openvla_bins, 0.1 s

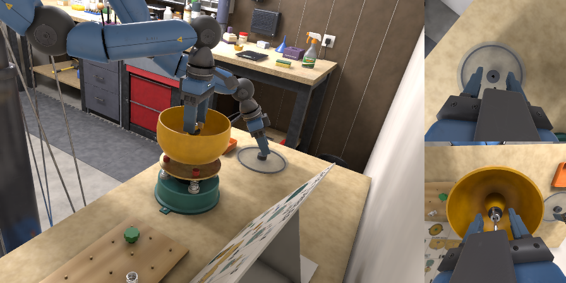R -45 -48 821, -13 88 47, 37 -40 84, 58. L 183 19 1118, 39 83 41, -5 46 -88, 54. Camera 572, 12 -88 -47

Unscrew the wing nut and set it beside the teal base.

128 128 128 123 164 147 156 128 128 128 128 128 128 147
